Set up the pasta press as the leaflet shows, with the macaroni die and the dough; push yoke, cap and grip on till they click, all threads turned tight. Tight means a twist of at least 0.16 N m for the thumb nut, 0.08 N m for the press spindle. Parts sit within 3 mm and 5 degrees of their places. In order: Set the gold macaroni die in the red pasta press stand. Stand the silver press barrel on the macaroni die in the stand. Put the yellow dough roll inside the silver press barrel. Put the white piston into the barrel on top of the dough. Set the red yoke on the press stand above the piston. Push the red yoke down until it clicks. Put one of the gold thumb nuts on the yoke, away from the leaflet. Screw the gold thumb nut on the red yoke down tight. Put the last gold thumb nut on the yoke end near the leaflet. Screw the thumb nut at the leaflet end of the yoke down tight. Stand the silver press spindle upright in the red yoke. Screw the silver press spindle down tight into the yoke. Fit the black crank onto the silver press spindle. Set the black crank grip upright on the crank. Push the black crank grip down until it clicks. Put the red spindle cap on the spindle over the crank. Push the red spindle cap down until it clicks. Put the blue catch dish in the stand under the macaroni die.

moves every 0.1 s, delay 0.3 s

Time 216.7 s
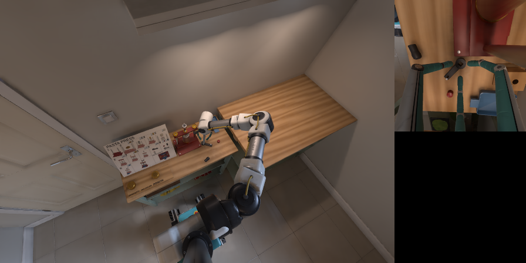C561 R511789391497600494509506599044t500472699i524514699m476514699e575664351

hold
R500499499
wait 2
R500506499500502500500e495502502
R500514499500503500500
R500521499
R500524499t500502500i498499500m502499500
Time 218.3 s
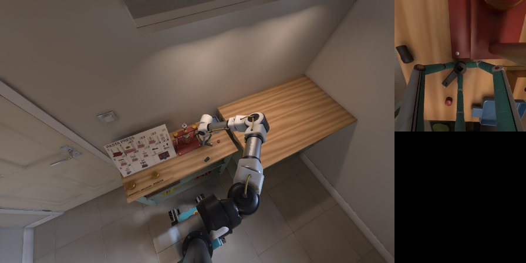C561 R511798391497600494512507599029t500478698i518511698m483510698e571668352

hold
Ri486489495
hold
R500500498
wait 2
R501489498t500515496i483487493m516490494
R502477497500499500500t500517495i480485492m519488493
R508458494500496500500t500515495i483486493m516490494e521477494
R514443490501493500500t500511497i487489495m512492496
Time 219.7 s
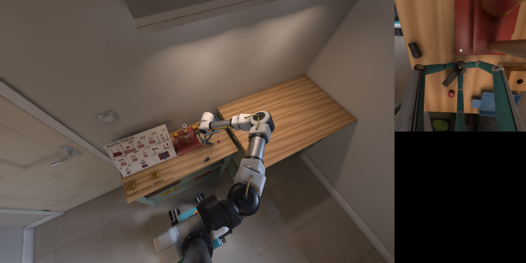C561 R514785389498600494507506600029t500478698i519510698m484510698e581660349

R510424486500484500500t500518494i479484491m519487492e527475480
R495424490499483500500
R474429497499483499500
R458436502499484499500
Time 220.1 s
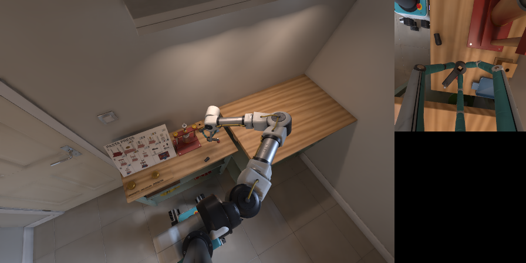C561 R521762384499600495491505599028t500478698i518510698m484510698e594652340

R446442507499484499500
R440446509500485499500e453473525
R437447510500485500500t500514496i483486493m515489494e449473524
R436449510500485500500t500511497i487488495m511491496e447473521
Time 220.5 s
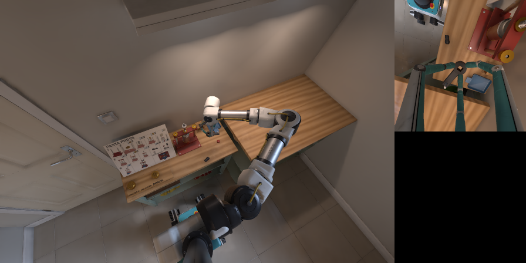C561 R513740384500600494473506596028t500479698i518510698m484510698e588644344

R437450510500485500500
R439455510500486500500
R449470507500487500500
R462487504500488500500
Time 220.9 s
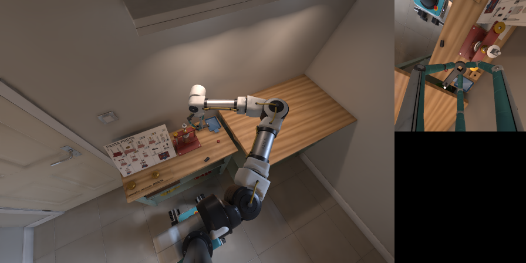C561 R494723388501600494457506590029t500478698i519510698m484510698e571635351

R477499502500491500500
R489503501
hold
R499501499
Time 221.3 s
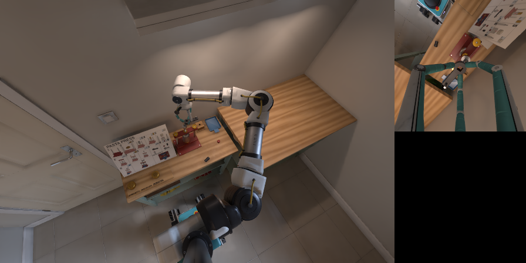C561 R479714391503600494444507583029t500478698i519510698m484509698e559632355

hold
hold
hold
R499505497501502500500
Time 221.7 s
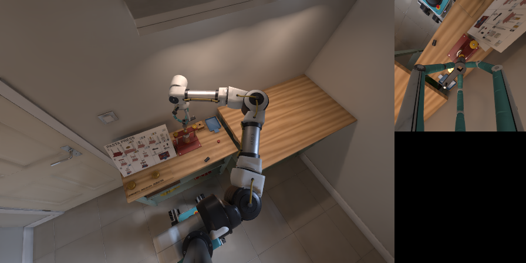C561 R477715391503600494442507581029t500478698i519510698m484509698e558632355

R498510496501504499500
R497514496
R498514497
R499514498e499504501
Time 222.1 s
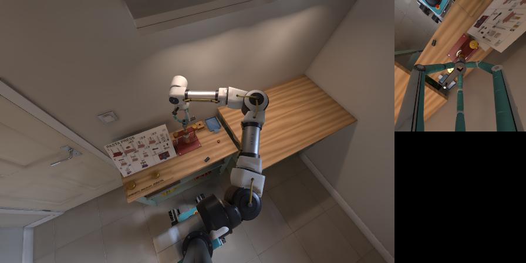C561 R477717391503600494443506582029t500478698i519510698m484509698e558633355

R499512498i487487494m510491496
R499511498
R499510498
R500507498
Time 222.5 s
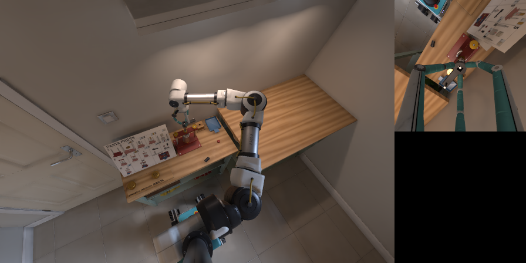C561 R477722390503600494445506583029t500478698i519510698m484509698e557634356

R500504498
hold
hold
hold
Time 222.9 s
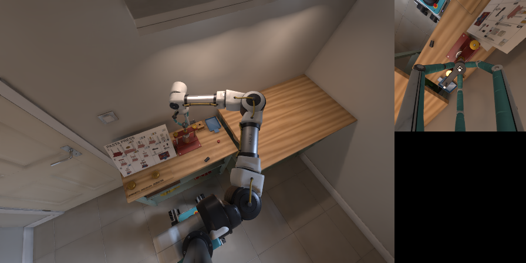C561 R477725390503600494445506583029t500478698i519509698m484509698e556635356

Rt500510497i490491496m507494497
Rt500503499i497497499m502498499
Rt500499500i501500500m499500500
R499498498t500499500i501500500m499501500
Rt500498500i502501500m499501500
Rt500498500i502501500m498501500
Rt500497500i503501500m497502500
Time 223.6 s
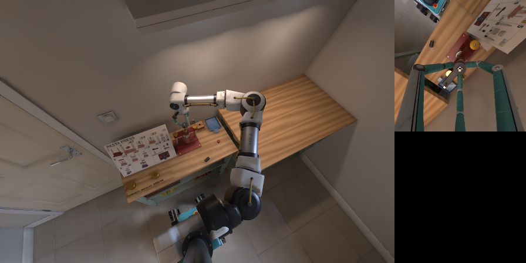C561 R477725390503600494445506583032t500476698i520511698m482510698e556636356

Rt500499500i502501500m497502500
Rt500498501i502502501m495503501
R500499499i502502501
R500497499500499500500t500498501i502502501m497502501
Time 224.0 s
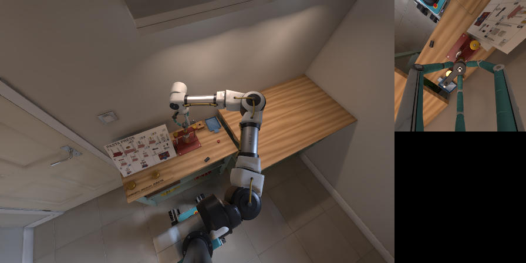C561 R477725390503600494445506583038t500473698i523512698m479512698e556635356

R500488499500495500500
R501479497500489501500i501501500m499501500
R510477489500474501500
R521483479500459502500e529498492
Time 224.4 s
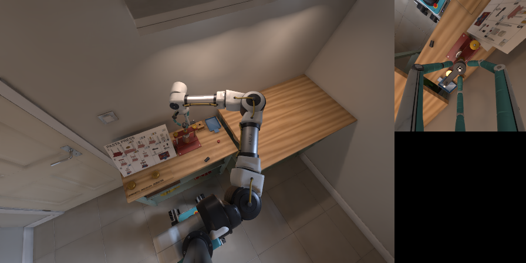C561 R477724390503600494443506582044t500471699i525514699m475514699e556635356

R534500468500446502500e542506489
R543517460500438502500e553514485
R549531454499434501500e557520482
R551537452499433501500e557524479
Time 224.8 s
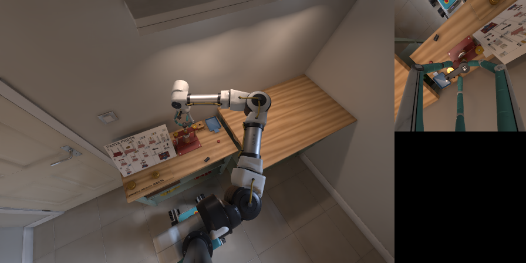C561 R484720384503600496412505548046t500471699i525514699m475515699e564634354

R550539451499432501500e555526476
R550540452499432501500e555526472
R547543454499432500500e549526472
R543546458499432500500e543527472
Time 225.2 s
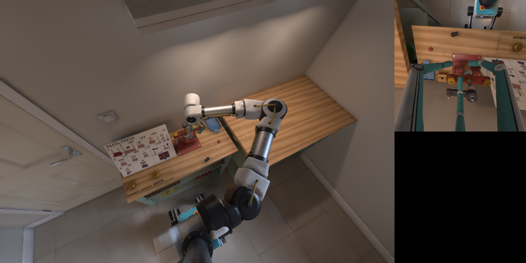C561 R498730372504600498401503485046t500471699i525514699m475515699e582641348

R535553464499432499500e532526478
R527559471499432499500e521524485
R518566480499431498500
R510572488499432498500
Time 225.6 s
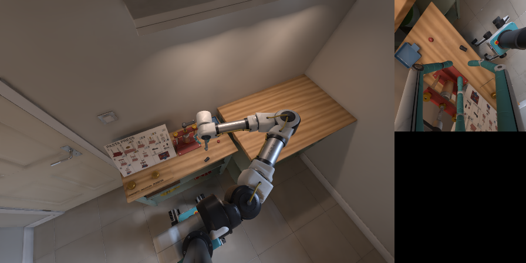C561 R512745359504600500439503421046t500471699i525514699m475515699e595649340

R505575493499432498500e490533506
R502575496499435498500e490539505
R501566497499443499500
R500554497500454499500e492530502
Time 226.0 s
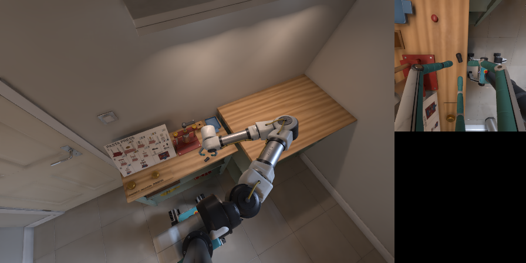C561 R517768354505600502511502401046t500471700i525514699m475515699e595658340

R500536498500468499500e495522500
R499521498500481500500e499515498
hold
hold
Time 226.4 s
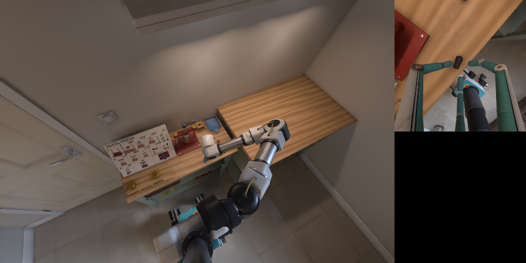C561 R517787353505600504562500421046t500471700i525514699m475515699e591668342

hold
hold
hold
hold
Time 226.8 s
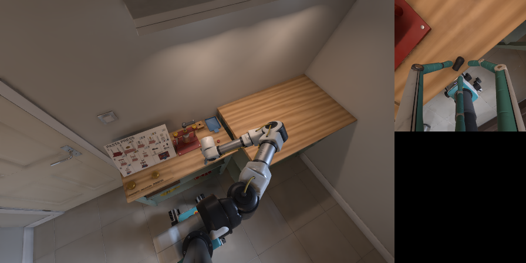C561 R517790354505600504568500426046t500471700i525514699m475515699e591670341

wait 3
R500506500501500499500
R500513500
R500520500
R500522499t500503500i498499500m502499500
R499517499t500508500i493496500m507496500
R500511499t500512500i490494500m510494500
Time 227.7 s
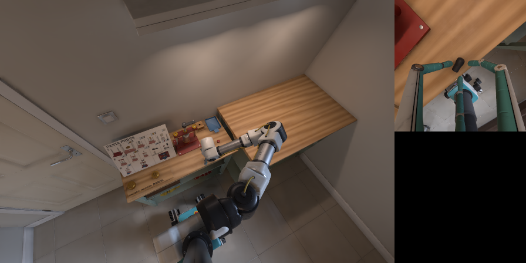C561 R517793354505600505568500426046t500471700i525514699m475515699e590672342

Rt500511500i490494500m510494500
Rt500502499i498499499m502499499
Rt500505497i494495497m504496497
Rt500508496i493493496m506494496
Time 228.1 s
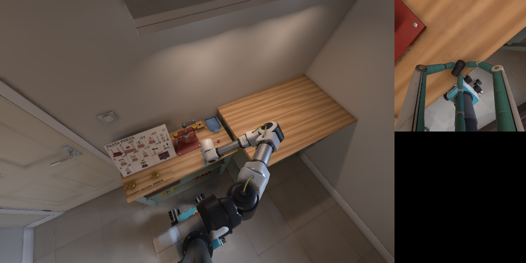C561 R517798354505600505568500426030t500479700i519512700m483511700e588674343

Rm505495498
Rt500510498i494492498m504495499
R500494498500504502500t500509498
R500484498501511506500m503494499
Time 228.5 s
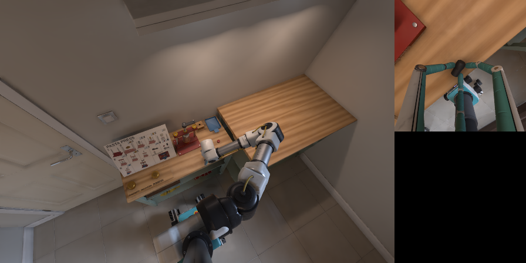C561 R517798354505600505568500426027t500479699i517511698m485510698e588674343

R502468499501523511500
R503450498500536517500
R504436500497548522500i495491498
R503427500494555525500
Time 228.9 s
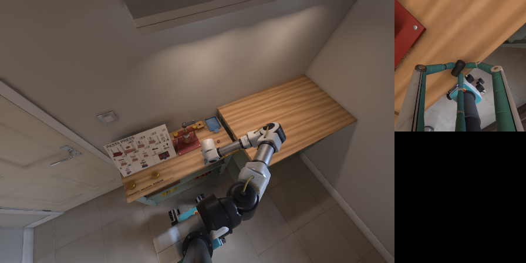C561 R517794354501600505559504420027t500479699i516511699m485510698e593672339

R502424504489559527500
R498425509485560529500
R494430516480560530500
R490435523475559531500i496490497m502495499
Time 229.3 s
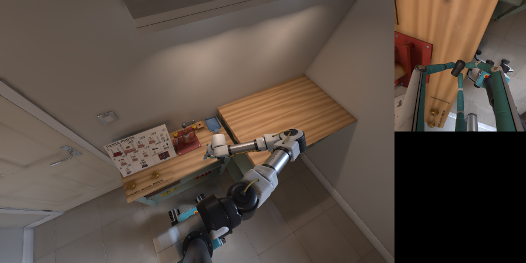C561 R517773355478597506504507400027t500479699i517511699m485510698e611663323

R487440530470557531500
R484444535466555531500
R482446538462552531500
R480448539458549532500i495492498m501494499
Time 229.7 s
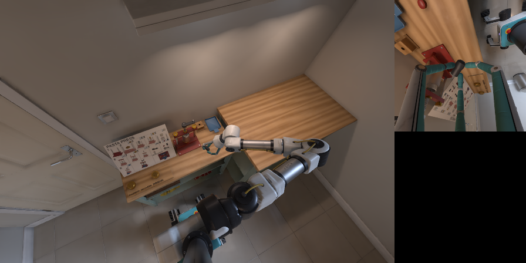C561 R512751362450586507444475421027t500478699i517510699m485510698e620657309

R480448540455546532500
R479449540452542532500
R479449539448538532500
R478449539446533532500
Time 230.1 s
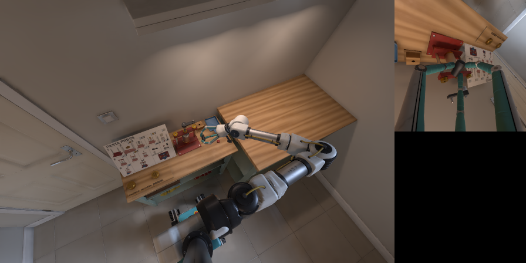C561 R505733375427568508432429481027t500478699i517510699m485509698e621655308

R481456533452526528500
R486467523466517520500
R491480512478509513500
R494488506486505508500
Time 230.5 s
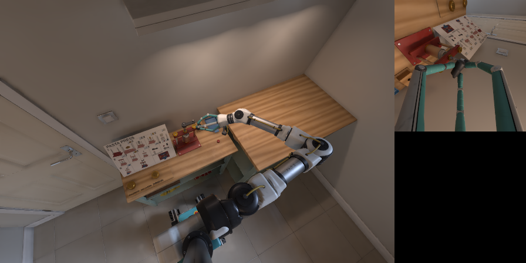C561 R498717387410543509466420549027t500478699i517510699m485509698e618656313

R495492504490503506500
R496493504491503505500
R497493504491503505500
R497493503491503505500
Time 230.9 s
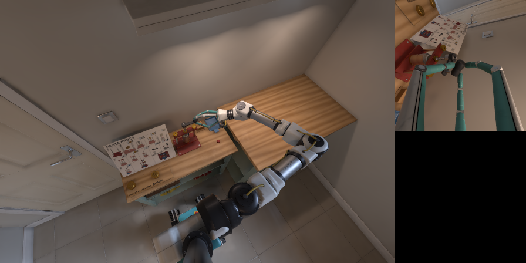C561 R495711391406534509481429567027t500478699i517510699m485509698e616656316

R497493503491503505500m500494499
R496494503491502505500
R496494504491502505500
R496494503491502505500
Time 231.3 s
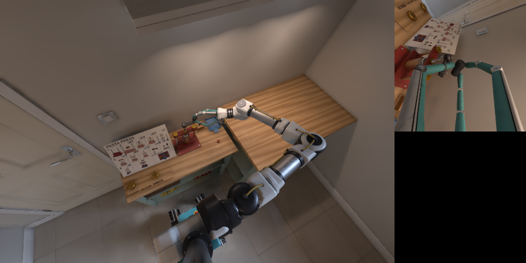C561 R494709393405529509487435575027t500478699i517510699m484509698e615656318

R496493504491503505500
R497494503491503505500e499514499
R497496503490503505500e498518499
R497499503489503506500e498520500
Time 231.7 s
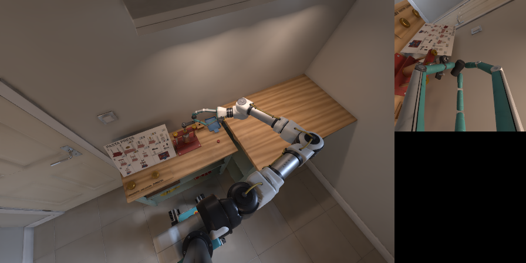C561 R493707395403525508492442581027t500478699i517510699m484509698e614658319

R497501503488502506500e497524500
R498502503487502507500
R498502503487502507500e496524500
R498502503487503507500
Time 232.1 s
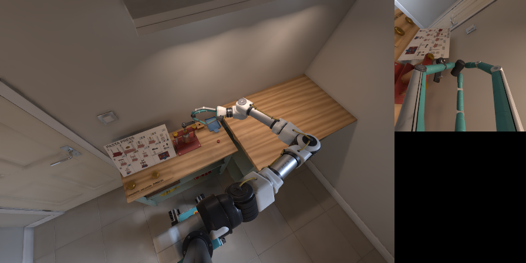C561 R492706396402520509498452588027t500478699i517510699m484509698e614663319

R498502502487502507500e496523499
R497502502487502507500
R497503503487502507500e495524499
R498511502482502509500
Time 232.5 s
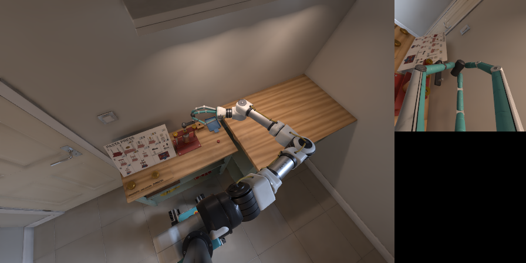C561 R492707398401513508503466594027t500478699i517510699m484509698e612670319

R499522500476501512500
R500524499477501511500e488546493
R500518499484501508500e490536493
Re494521495
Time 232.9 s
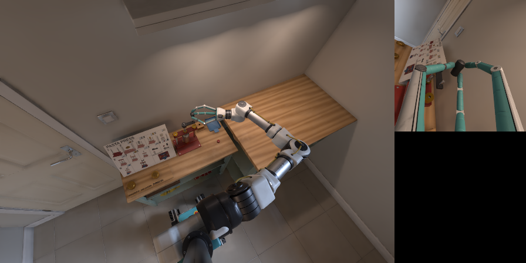C561 R491709399400505508507485599027t500478699i517510699m484509698e610679319

R499503498
R499500498
hold
hold
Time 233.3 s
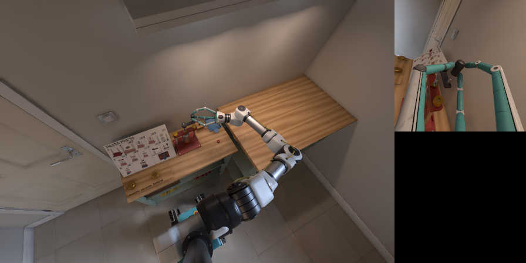C561 R491714399400499509509499600027t500478699i517510699m484509698e608688317

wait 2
R501504498
R502510497501499499500e497510498
R502513497e496514497
R501512497e495516496
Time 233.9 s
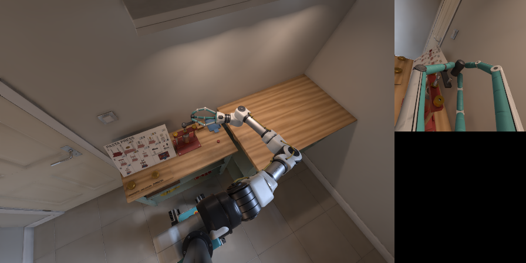C561 R491715399400499509509500600027t500478699i517510699m484509698e608688317

R500510498e495515496
R499507498e495514496
R499504498
hold
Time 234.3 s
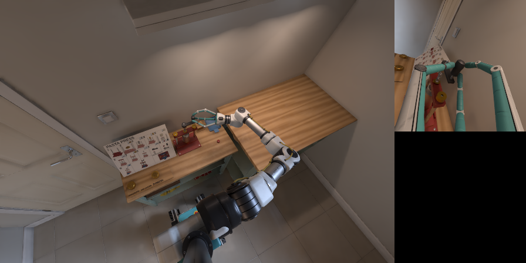C561 R492719398400500508508499600027t500478699i517510699m484509698e607692316

hold
hold
hold
Rt500505499i498496499m500498500
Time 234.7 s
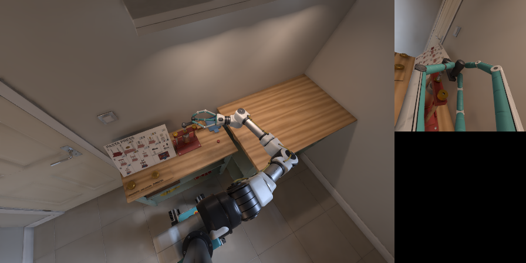C561 R492720398400500508508499600027t500478699i517510699m484509698e606694315

Rt500499500i500500501m500500501e498505498
Ri501500500m499500500
Rt500499500i502500500m498500500
Rt500498500i502501500m497501500
R499498499t500498500i503501500m497501500
Rt500494500i506503500m493504500
Rt500496500i506503500
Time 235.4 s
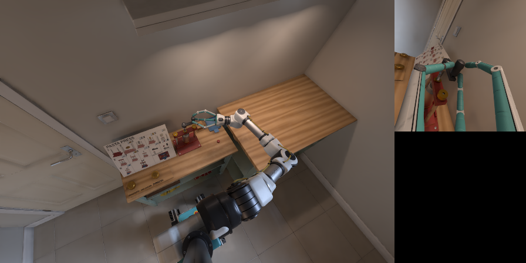C561 R492721398400500508508499600031t500476699i518511699m483510699e606696315

hold
Rm498502501
R502497498500500498500e502499498
R505494498500500494500e507492497
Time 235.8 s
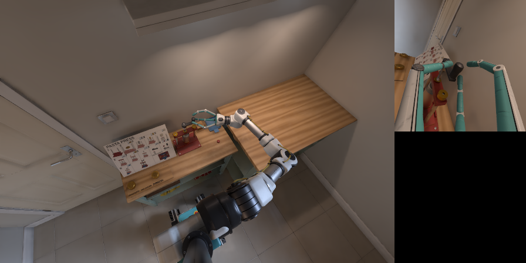C561 R492720398400500508508499600044t500471700i524514699m476513699e606696315

R512489497499500488500e514479496
R518483497499500481500e520463497
R519479497498500475500m501499500e522448500
R516477496498500472500t500511497i487492496m514492496
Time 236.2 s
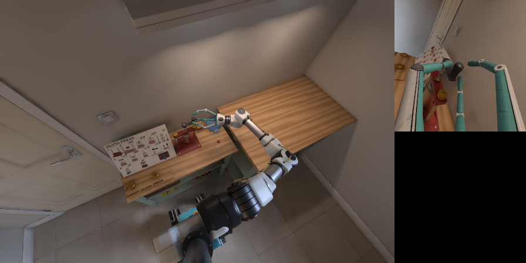C561 R493720398400503508508499600046t500471700i525515699m475515700e608693314

R509477497498500470500t500502500i499499500m502499500
R501478497498500470500t500507499i492495499m509495498
R494480497498500469500t500498502i504502503m496502502
R488481498498501469500t500499501i502501501
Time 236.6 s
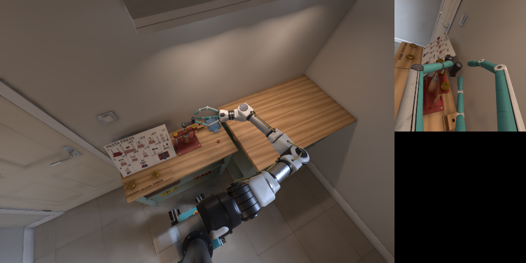C561 R499716398405530507507499600031t500477698i518511697m482510698e614675315

R484482499498501469500m495503501
R482483501498501469500
R481484501498501469500
R480484501499501469500
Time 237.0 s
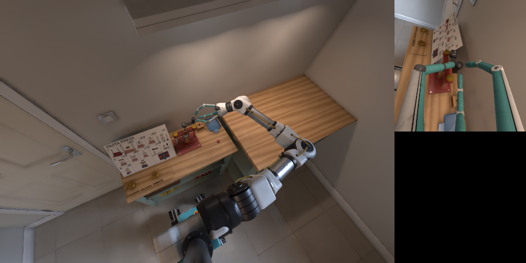C561 R498712397420560505506500600035t500476700i521512700m480512699e610673321

R481487499499501469500
R482492499499501469500
R485499499498501469500
R487508499498501469500e445489535
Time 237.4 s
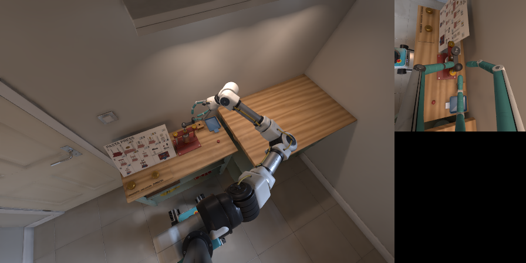C561 R494709397445583503506501600037t500475700i521512699m478513699e594679336

R490513498498500470500e453481529
R493516498499500473500e463479522
R496513498499500479500t500506500i495497500m504497500e473482515
R498509499500500486500t500512500i490495500m509495500e482485510
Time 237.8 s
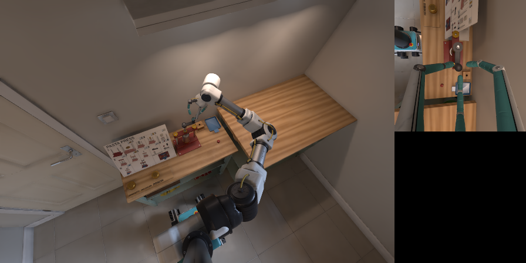C561 R492711397476597501507501600037t500475700i521512699m478513699e576676349

R499505499t500512500i490494500m510494500e492490505
Rt500506500i496498500m509495500
R500500498500500499500m501500500
Rt500508497i490495497m508496497
